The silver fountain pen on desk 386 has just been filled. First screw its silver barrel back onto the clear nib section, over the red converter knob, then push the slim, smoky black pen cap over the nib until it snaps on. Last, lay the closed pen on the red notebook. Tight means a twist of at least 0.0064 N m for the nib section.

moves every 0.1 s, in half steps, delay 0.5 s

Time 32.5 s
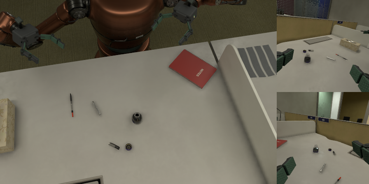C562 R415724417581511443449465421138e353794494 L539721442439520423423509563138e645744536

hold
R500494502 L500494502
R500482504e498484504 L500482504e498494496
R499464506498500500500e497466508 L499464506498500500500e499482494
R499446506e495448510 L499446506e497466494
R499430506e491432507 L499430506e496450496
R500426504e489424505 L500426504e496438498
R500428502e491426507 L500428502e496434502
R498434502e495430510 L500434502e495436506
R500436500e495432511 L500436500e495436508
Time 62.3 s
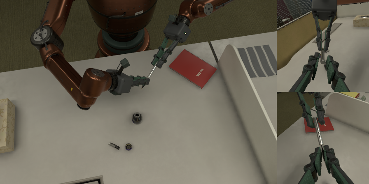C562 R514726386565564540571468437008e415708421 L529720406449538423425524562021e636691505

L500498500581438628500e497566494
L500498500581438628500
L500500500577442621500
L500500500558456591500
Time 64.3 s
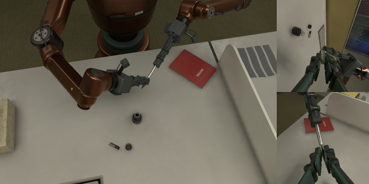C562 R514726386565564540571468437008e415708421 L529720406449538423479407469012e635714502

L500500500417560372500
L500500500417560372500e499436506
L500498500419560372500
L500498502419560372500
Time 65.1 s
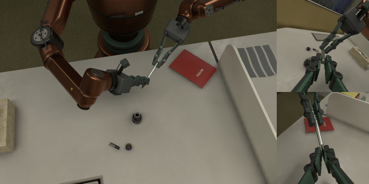C562 R514725386565564540571468437008e415708421 L529720406449537423416496554012e636695504

L500498500417560372500
L500498500417560372500
L500498502417560372500
L500500502419560372500e488444503
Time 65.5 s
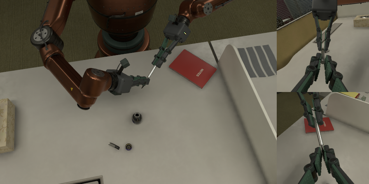C562 R514726386565564541571468437008e415708421 L529720406448537423456566561012e635687505

L500500502419560372500
L500500502419560372500
L500498500417560372500
L500498500417560372500e480438502
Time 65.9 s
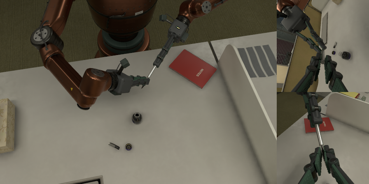C562 R514725386565564541571468437008e415708421 L528720406448537423533592522011e634680505

L500498500417560372500
L500498502419560372500
L500498502419560372500
L500500502419560372500
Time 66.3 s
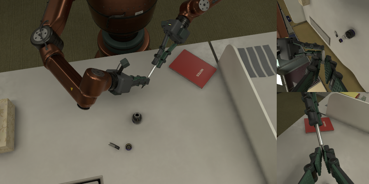C562 R514725387565564541571468437008e415708421 L528720406448537423577559477011e631672505

L500500502419560372500
L500500502423558379500
L500498502442544409500
L500498502464526444500
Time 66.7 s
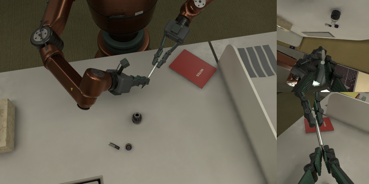C562 R514725387565564541571468437008e415708421 L528720406448537423579486440011e628663505

hold
hold
hold
hold
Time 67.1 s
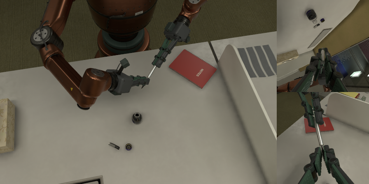C562 R514725387565564541571468437008e414708421 L528720406448537423532425442012e624655505

R500500500500500500519
hold
hold
hold
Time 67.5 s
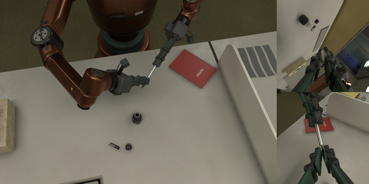C562 R514725387565564540571468437008e414708421 L528720406448537423521418446012e623653505

R500498502
hold
R498496500 L500500500
R492492495
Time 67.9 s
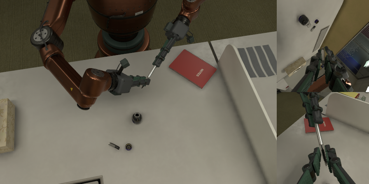C562 R514726386565564540571468437026e415709421 L528720406449537423521418446012e623653505

R483484490
R466474476500504502500
R450470460501510506500 L500500500502500500500
R438488439504524515500 L496500502507496507500
R432516420510542523500 L492502501516490518500
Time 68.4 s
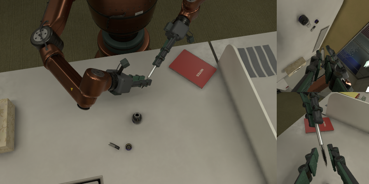C562 R514725386565564540571468437028e415708421 L529720406449537423521418446012e623653505

R432556402513564530500 L482504500534478538500
R432588388516582536500 L474508499550466556500e481488474
R430610382516594536500 L464508498565454571500e478488465
R431620378516600534500 L460510500574446580500
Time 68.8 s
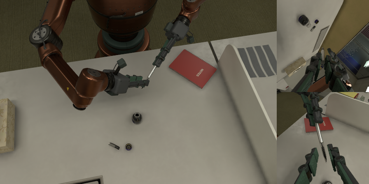C562 R508722382565565538569470434028e413705421 L529720406449538423521419446012e622653505

R431622376515604528500 L458512499579438585500
R431624376514606522500 L458512501581434587500
R433622378512606515500 L456512499579430587500
R434620386509600509500 L456512501577426587500e481514452
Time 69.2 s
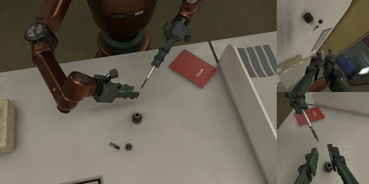C562 R499730369565573524550483415028e407704422 L526721406450541424541434437012e620652502

R446612406506586505500 L456512501575424585500e477514449
R458600427504566502500 L458512501575420583500e473512449
R473580455502542500500 L456512501574418580500e471512449
R487556474 L456512499572414580500e466512446
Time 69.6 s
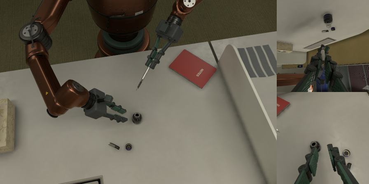C562 R489748351559581498502496400028e402707424 L520723406454551428579486440012e617652496

R497534490500510500500 L456514499570412578500e465510448
L458512499570408576500e461506449
L458512501568406574500e459504451
L458512501567402572500e453502451
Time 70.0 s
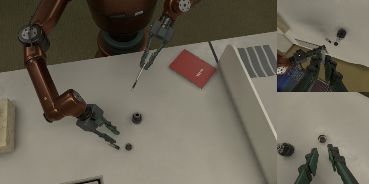C562 R481764337551583477460500408028e400712425 L514725406458560433589540480012e613654488

R500500502 L458514501565400567500e449498452
L456512501563398565500
L456512501562394563500
L456510501560392561500
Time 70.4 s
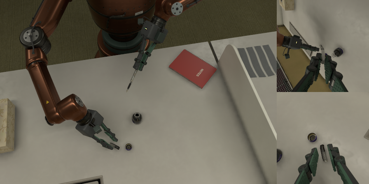C562 R480770334550583474454500411028e400714425 L507727406462569438563568537012e608655480

L458512499558388559500e440492459
L458512499556388556500e438490463
L458512501552384554500
L458512501551384552500
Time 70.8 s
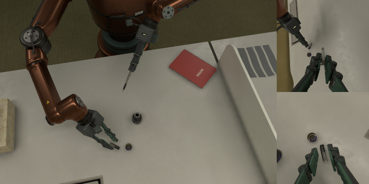C562 R480770335549583474454500411028e400714425 L500729406467578446501557582012e600655473

L456512501549380548500
L458512499547380545500e431490470
L458510499546382541500e432488475
L462508500540390537500e436488479
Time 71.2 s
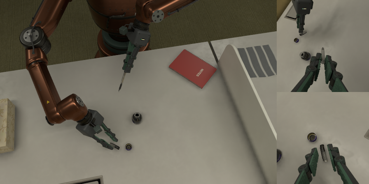C562 R480770335549583474454500411028e400714425 L495730406472584453448528581012e591654467

L470506501533410530500e447490484
L478506500522432521500e461492490
L486502500513458513500
hold
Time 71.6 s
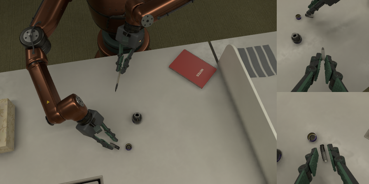C562 R480770335549583474454500411028e400714425 L487733406479590461405491531012e580653463

hold
hold
hold
hold
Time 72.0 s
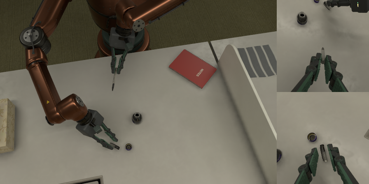C562 R480770335549583474454500411028e400714425 L483734406482593467403477488012e573651461

R500510500
R502520502500498500500
R504536502500496500500
R504546502
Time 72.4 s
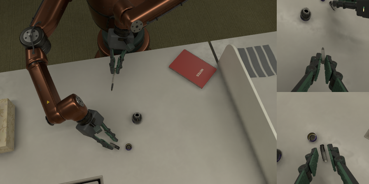C562 R480770335549583474454500411028e400714425 L483734406482593467404476484012e573651461

R502546502498496500500
R502538502
R502524502
hold
hold
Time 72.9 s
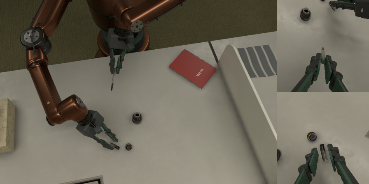C562 R480774335550583475455500411028e401716425 L483734406482593467404476484012e573651461

hold
hold
R500502500500500500483
hold
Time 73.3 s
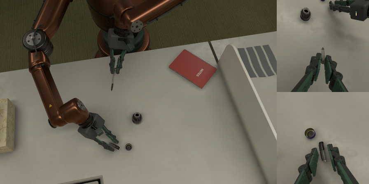C562 R480779335550583475456499410028e401719425 L483734406482593467404476484012e573651461

hold
hold
hold
hold
R500498500
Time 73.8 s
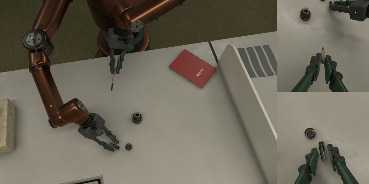C562 R480779335550583475456500410020e402719425 L483734406482593467404476484012e573651461

R500490500
R500476502
R499456506504506498500
R496440514511514493500e478462502
R491440529524532484500
R483450546537550476500
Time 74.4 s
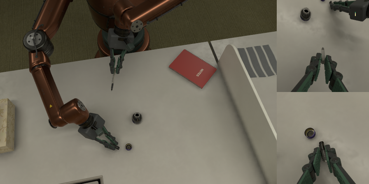C562 R480779335550583475456499410014e401719425 L483734406482593467404476484012e573651461

R478470568554570466500
R473486584565584459500
R472498591575592456500
R471502595579594454500
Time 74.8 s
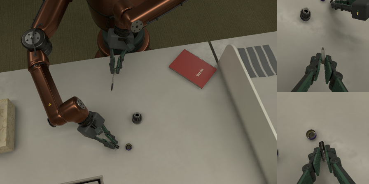C562 R480773336551583475453502412014e399714426 L483734406482593467404476484012e573651461

R471502597585594455500
R469504597587592455500
R469504597589592455500
R469504597593590458500
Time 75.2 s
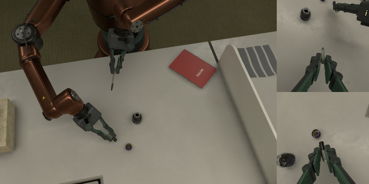C562 R477769345556580477429531437014e386713431 L483734406482593467404476484012e573651461

R469504595595588458500
R469504595597586458500 L500498500500502498500
R469504595599582461500 L492496495505506494500
R469504597601580461500 L479492486511512489500
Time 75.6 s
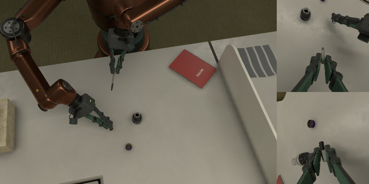C562 R473769359564574480424564495014e372713439 L483734406482593467404476484012e573651461

R469504595603578463500 L457486471520522480500
R470506593602574465500 L439480455531534473500
R473512580592562470500 L425480450536542470500
R479518566577550474500 L423484449539544472500
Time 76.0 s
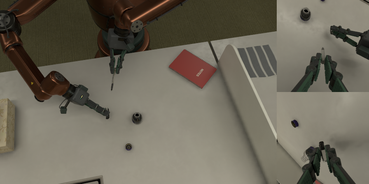C562 R469770373571568483451566557014e361711449 L483734406482593467404476484012e573652461

R485524547554534482500 L432500458535538478500
R493530531535522490500 L449516468526530483500
R496526518519512494500 L466528480515520490500
R499520510 L483532490
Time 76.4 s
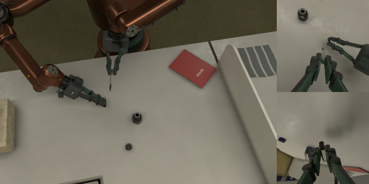C562 R464771387578561486493531595014e353708459 L477732401489597479401487493012e558657455

L494528495
R500506500 L500522498
hold
hold
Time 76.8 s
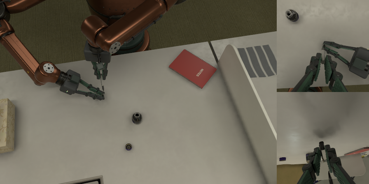C562 R462775395582556488513501599014e350710463 L467732395499600499401499513012e535667450

hold
hold
hold
hold
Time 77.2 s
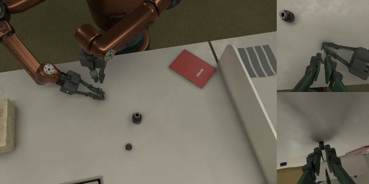C562 R462776395582556488514499599014e350711463 L466736394500600500401500515012e533669450

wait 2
L502498502
L500500504
L499506506
L499512508
L499518506
L502524504
L502528502
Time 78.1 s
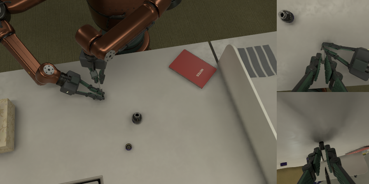C562 R462776395582556488514499599014e350711463 L466736394500600500401500515012e534669450

L500530502
L500528500
L500522500
hold
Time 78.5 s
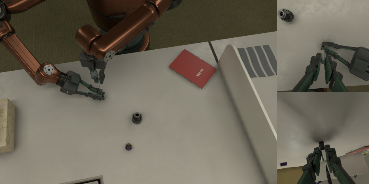C562 R462776395582556488514499599014e350711463 L466739395500600500401500515012e534670449

hold
hold
hold
R502500502500500502492 L500506502
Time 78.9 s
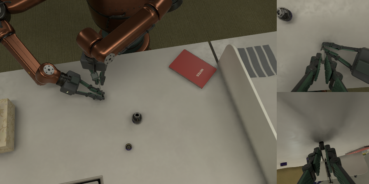C562 R462776395582556488514499599014e350711463 L466743395500600500401500515012e535672449

L500514502
L502526502
R500500500500500500500 L502534500
R500500500 L502534500
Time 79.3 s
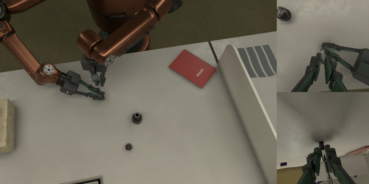C562 R462776395582556488514500599014e350711463 L466744395500600500401500515012e535672449

L500530500
hold
L500510500
hold
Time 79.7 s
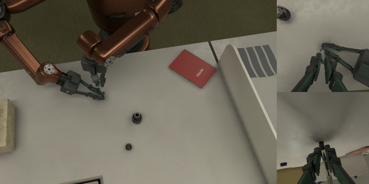C562 R462776395582556488514500599014e350710463 L466747395500600500401500515012e535673448

hold
L502502500500500500506
hold
hold
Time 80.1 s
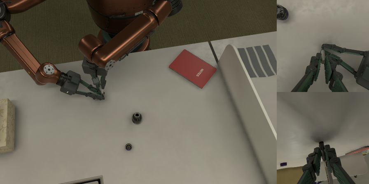C562 R462776395582556488514500599014e350711463 L466750395500600500401500515012e535675448

hold
L500490502
L500474502
L500456502
L500444500
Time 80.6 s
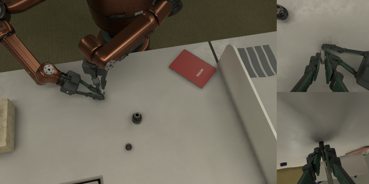C562 R462776395582556488514499599014e350711463 L466751395500600500401500515018e535676448

L500448500
hold
hold
L500492500
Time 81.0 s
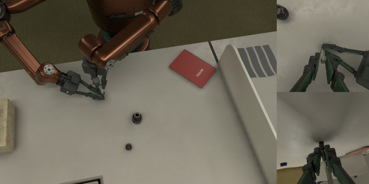C562 R462776395582556488514500599014e350711463 L466747395500600500401500515018e535674448

hold
hold
hold
L502500502500500500483
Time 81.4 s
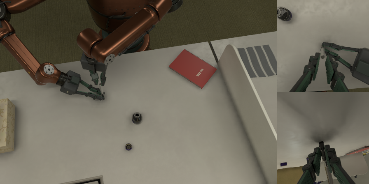C562 R462776395582556488514500599014e350711463 L466742395500600500401500515018e535672449

hold
hold
hold
hold
hold
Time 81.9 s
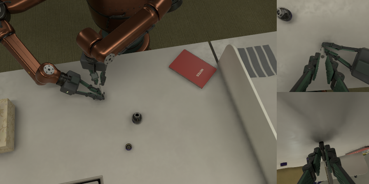C562 R462776395582556488514500599014e350711463 L465741395500600500401500515018e534671449

L500502500
L500506500
L500514500
L500520500
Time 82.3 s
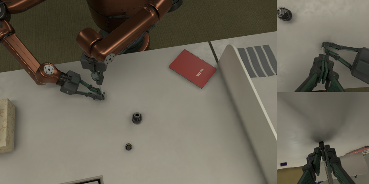C562 R462776395582556488514500599014e350711463 L466742395500600500401500515000e535671449

L500526500
L500528500
L500526500
L502522502
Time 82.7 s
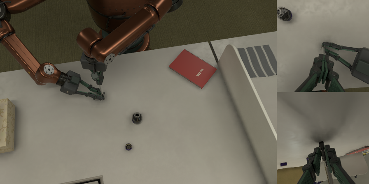C562 R462776395582556488514500599014e350711463 L466742395500600500401500515000e535672449

L502524502
hold
hold
L504512502
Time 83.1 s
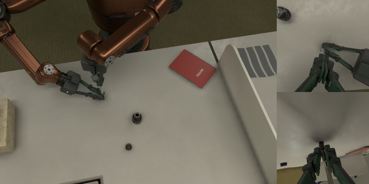C562 R462776395582556488514500599014e350711463 L465745395500600500401500515000e535673448

R502500500500498500504 L508502503
L520482502
L536464504
R500500500500500500504 L564456503500502500500
